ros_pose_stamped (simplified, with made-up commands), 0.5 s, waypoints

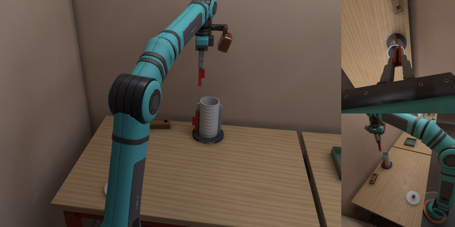R 786 -60 335, 0 1 -100, 97 23 0, 18. Camera -493 -373 883, 81 28 -51, 32 -95 -1
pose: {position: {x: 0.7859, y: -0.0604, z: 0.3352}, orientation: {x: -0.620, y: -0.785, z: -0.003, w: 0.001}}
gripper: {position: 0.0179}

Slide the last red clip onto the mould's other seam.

pose: {position: {x: 0.7846, y: -0.1600, z: 0.2894}, orientation: {x: -0.647, y: -0.763, z: -0.001, w: 0.003}}
gripper: {position: 0.0000}
